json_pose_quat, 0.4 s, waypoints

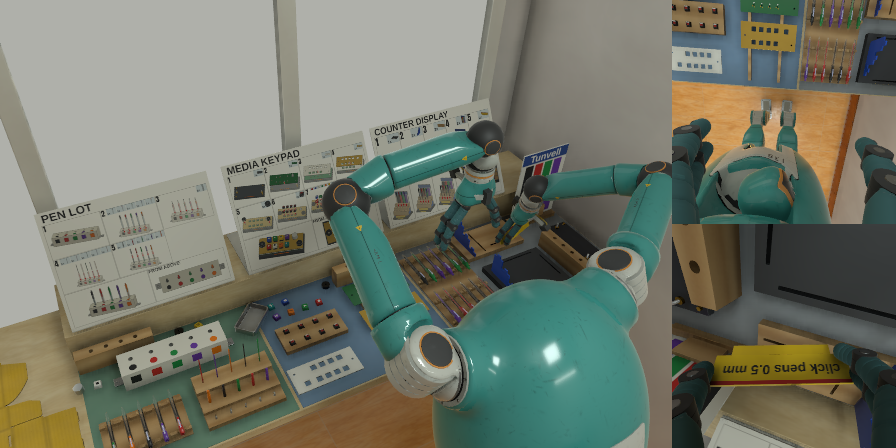R 526 -453 87, 35 -21 -91, -19 94 -29, 117, tips 0 -74 146, 12 53 148, -12 67 146. L 299 -57 392, 0 0 -100, 0 -100 0, 126, tips 0 75 145, 12 -74 147, -12 -74 147. Base. Camera -497 682 1259, 69 -36 -63, -46 -89 0
{"right": {"position": [0.526, -0.453, 0.087], "rotation": [0.167, -0.118, 0.970, -0.129], "gripper": 0.117, "thumb": [0.000, -0.074, 0.146], "index": [0.012, 0.053, 0.148], "middle": [-0.012, 0.067, 0.146]}, "left": {"position": [0.299, -0.057, 0.392], "rotation": [0.000, 1.000, 0.001, 0.001], "gripper": 0.126, "thumb": [0.000, 0.075, 0.145], "index": [0.012, -0.074, 0.147], "middle": [-0.012, -0.074, 0.147]}, "base": [0.000, 0.000, 0.000]}

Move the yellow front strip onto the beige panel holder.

{"right": {"position": [0.551, -0.447, 0.075], "rotation": [0.270, -0.026, 0.962, -0.037], "gripper": 0.103, "thumb": [0.000, -0.066, 0.149], "index": [0.012, 0.054, 0.149], "middle": [-0.012, 0.050, 0.149]}}
